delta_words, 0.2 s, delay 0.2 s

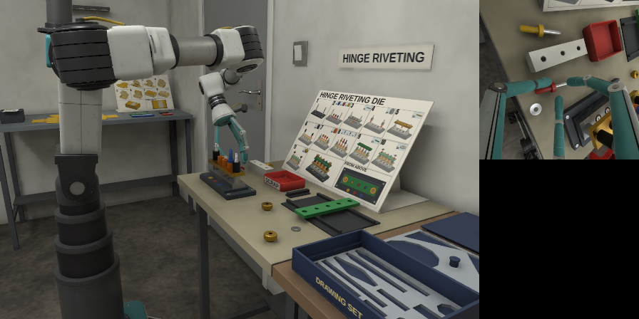R 5 314 1125, 37 82 -44, -38 -30 -87, 30, tips 0 -21 200, 18 11 199, -18 10 199. Base. Camera 356, 0 27 96, 100 0 0

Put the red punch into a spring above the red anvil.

R down 2 near 1 tipright 1 open 1i500500500m500500500 B500500500
